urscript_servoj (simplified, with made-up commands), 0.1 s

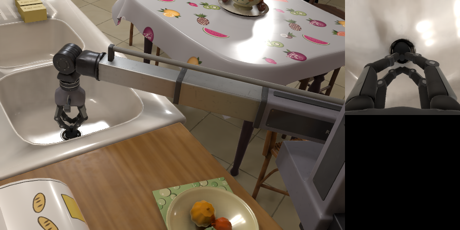R joints -69 209 209 0 -90 -21, 369 839 755, 0 0 -100, 0 100 0, 7, tips 18 -12 145, 18 11 146, -18 4 146, -18 -5 145. Torso joints 671. Camera -678 728 1637, 77 -16 -62, -11 -99 12
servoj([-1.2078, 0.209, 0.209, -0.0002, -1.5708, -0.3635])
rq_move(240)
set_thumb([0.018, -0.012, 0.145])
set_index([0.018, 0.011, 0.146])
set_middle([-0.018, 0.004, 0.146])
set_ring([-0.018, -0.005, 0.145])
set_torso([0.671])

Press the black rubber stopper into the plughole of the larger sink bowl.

rq_move(255)
set_thumb([0.018, 0.009, 0.134])
set_index([0.018, -0.021, 0.127])
set_middle([-0.018, -0.028, 0.124])
set_ring([-0.018, 0.026, 0.124])
set_torso([0.667])
